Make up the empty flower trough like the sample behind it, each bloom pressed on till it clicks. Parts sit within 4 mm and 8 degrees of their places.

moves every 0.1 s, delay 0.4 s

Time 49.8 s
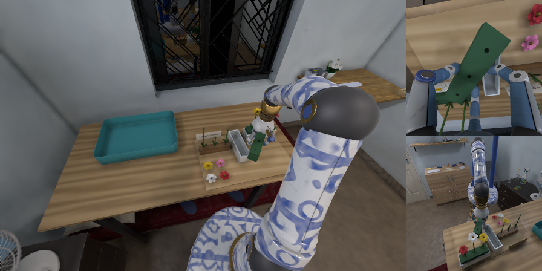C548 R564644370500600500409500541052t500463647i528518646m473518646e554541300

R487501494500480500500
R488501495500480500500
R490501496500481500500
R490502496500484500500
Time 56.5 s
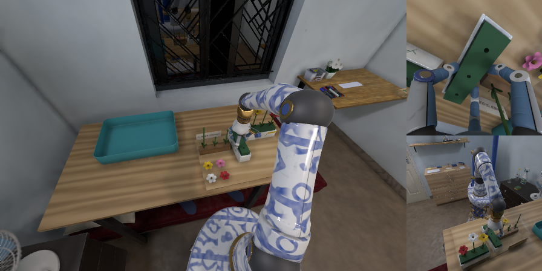C548 R547659384500600500403500476056t500460647i529519646m471518646e554553315

Rt500501500
R500492500
R500481500m500499500
R491469498500504500500t500506500i495497500m505496500
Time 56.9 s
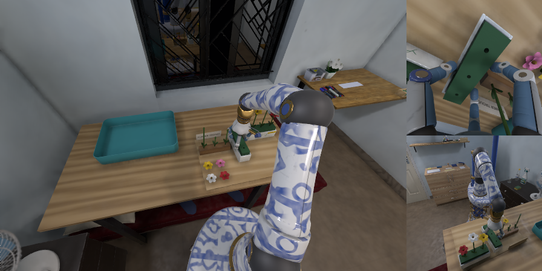C548 R547660384500600500403500476070t500455647i536521646m464521646e554553315

R477460497500510500500t500511500i490494500m510494500
R466457496500515500500t500512500i489494500m511494500
R462461495499518500500t500512500i489494500m511494500
R462466495499519500500t500512500i489494500m511494500
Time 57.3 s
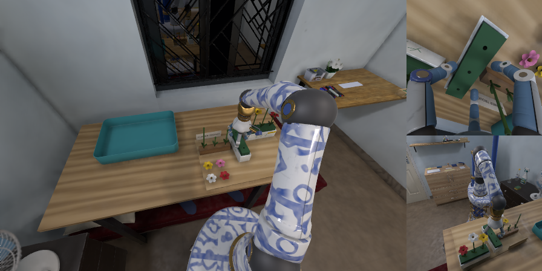C548 R546654384500600500403500477071t500456647i537522647m462522647e554551314

R462469495499519500500t500503499i496497499m504498499
R466478496500518500500t500506498i491495497m509495497
R472492496500516501500t500501500i499499500m501500500
R479508498500511501500t500503500i496498499m504498499
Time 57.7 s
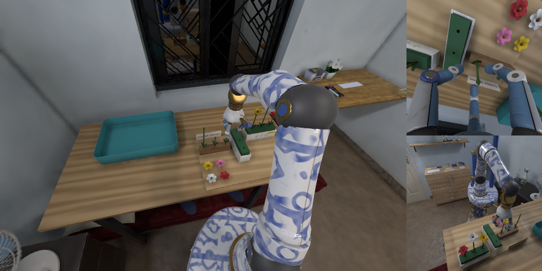C548 R532637382500600500400500499042t500471647i525515647m475514647e547545308

R486521499t500500501i501500501m499500501
R493526499i499499500m501499500
R497523499t500504499i495497498m505497498
R499514500t500501500i499500500m501500500
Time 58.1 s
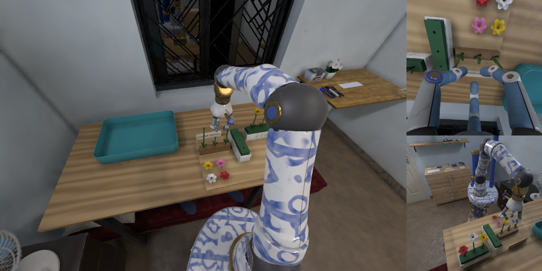C548 R519630381500600501403500524028t500477646i519511646m481511646e540543305

R500506500t500504499i496498499m504498499
Rt500499501i503502502m497502502
hold
hold
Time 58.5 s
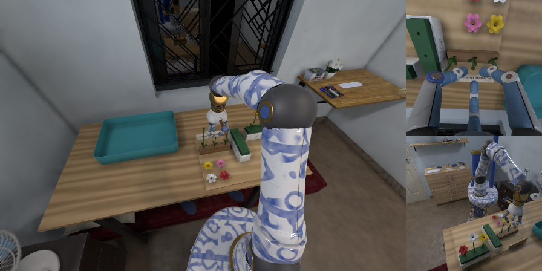C548 R516640380500600500403500526022t500479646i516509645m484509645e538545308

hold
hold
R501504501499500500500
R502510501t500503500i498499500m502499500
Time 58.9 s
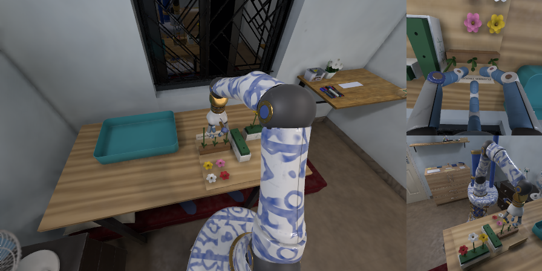C548 R516641380500600500403500526026t500479647i518510647m482511646e538546308

R502518501t500504499i495497498m505497498
R501523500t500502500i498499500m502499500
R500520500
R500513501
R500506500
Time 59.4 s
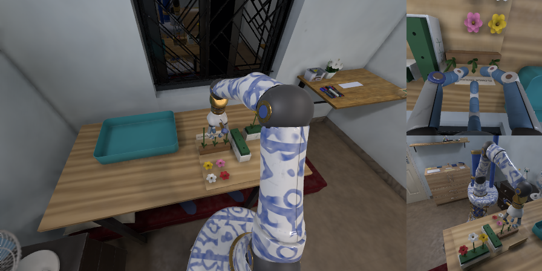C548 R516644381500600499403500526024t500480647i518510647m482510647e538546310

hold
hold
Rt500503500i497498500m503498500
Rt500505500i495497500m505497500
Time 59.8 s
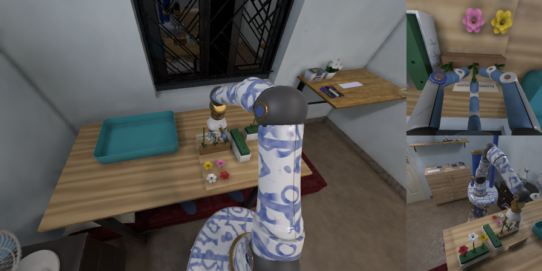C548 R516651381500600499403500526022t500481647i516510647m484510647e538549313

Rt500505500
Rt500505500i495497500m505497500
Rt500505500i495497500m505497500
Rt500505500i495497500m505497500
Rt500505500i495497500m505497500
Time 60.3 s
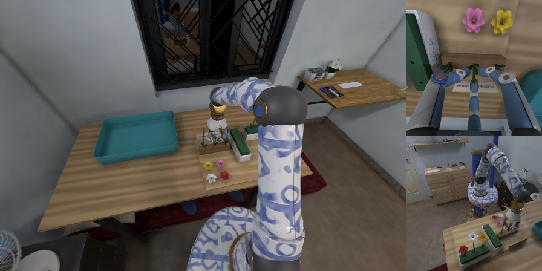C548 R516651381500600500403500526017t500484647i514508647m486508647e538549313

Rt500501500i498499499m502499499
Rt500504498i494496496m506496496
Rt500507495i490494493m510494493
Rt500509494i488493492m512493492
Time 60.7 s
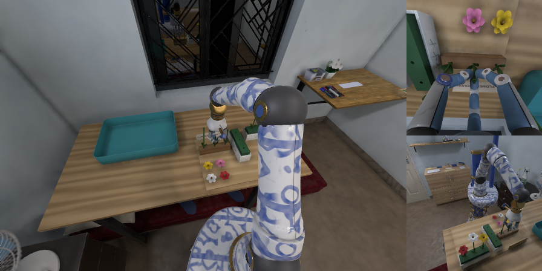C548 R516651381500600500403500526004t500490647i509505647m491505647e538549313

Ri489494493m511494493
Rt500508496
hold
hold
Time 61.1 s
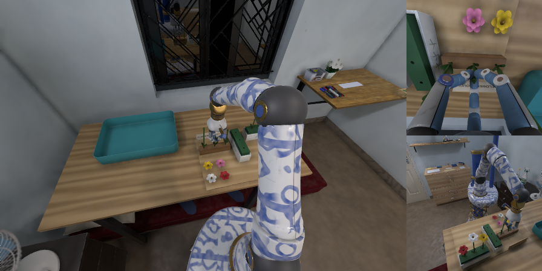C548 R516651381500600500403500526001t500491647i507504647m492504647e538549313

R500493500
R500485500
R500475500
R502470498
R507469492500497499500
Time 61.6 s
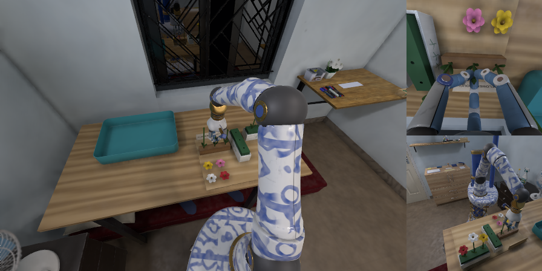C548 R516651381500600499403500526001t500491646i507504646m493504646e538549313

R514474484500494499500
R522480476500489500500
R529484472500485500500
R534486476500483500500
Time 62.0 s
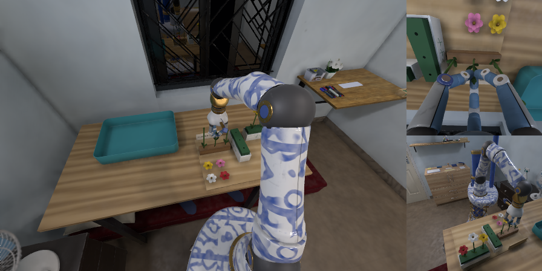C548 R517640380500600500403500525001t500491646i507504646m493504646e539546309

R537487484500482500500
R541488496499482500500
R542489506499483499500
R540493512499485499500
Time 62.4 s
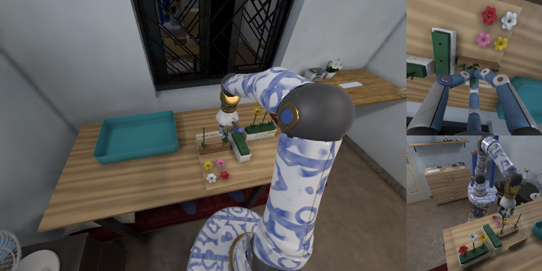C548 R527632370500600501400500508001t500491646i507504646m493504646e542539298

R534498512500487500500
R521506508500492500500
R508511503
R501509500
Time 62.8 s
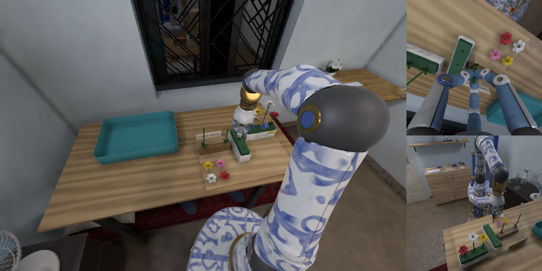C548 R544627369500600500402500482001t500491646i507504646m493504646e547536292

hold
hold
hold
hold
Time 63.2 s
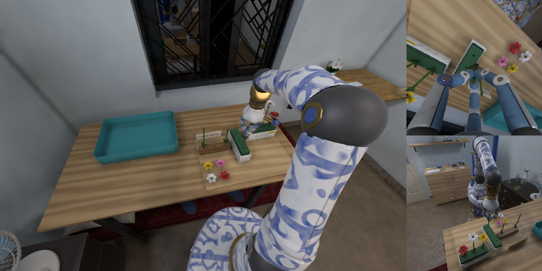C548 R552630372500600500404500473001t500491646i507504646m493504646e551538295

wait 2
R500501500
R501503500
R501505499
R501505498
R501505499
R501505500
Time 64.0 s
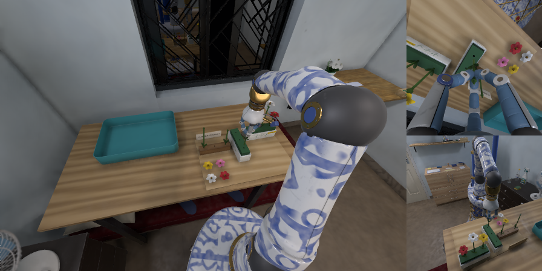C548 R552631372500600500404500473001t500491646i507504646m493504646e551538295

R501506500
R500505499
R500505499
R500506500
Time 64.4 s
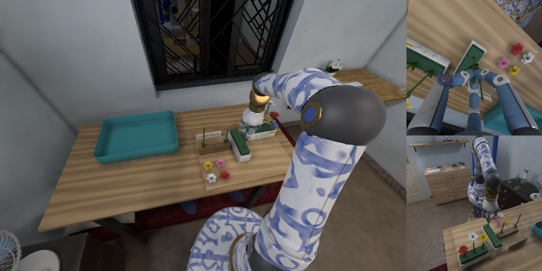C548 R552633371500600500404500473001t500491646i507504646m493504646e551539296

R500506500
R500505500
R500505500
R501506500i489495494m510493494
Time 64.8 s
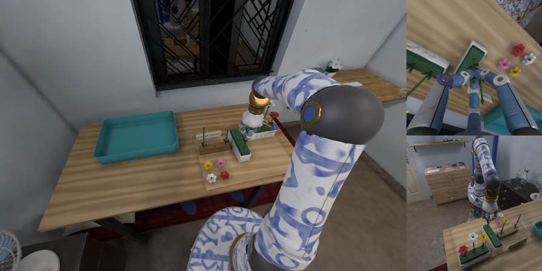C548 R552635371500600500404500473001t500491646i507504646m493504646e551539296

R501506500
R500505500
R500505500
R500505500
